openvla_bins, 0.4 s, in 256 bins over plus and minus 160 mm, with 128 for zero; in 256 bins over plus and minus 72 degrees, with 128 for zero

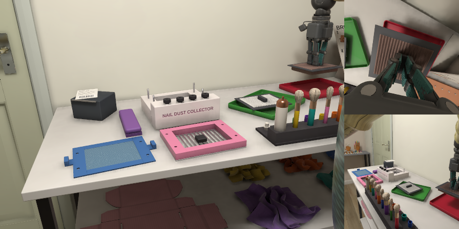R 581 -220 1184, 4 93 36, 94 -16 31, 12. Base. Camera 387, -4 -93 -37

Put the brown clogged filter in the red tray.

137 163 144 128 128 128 21 128 128 128
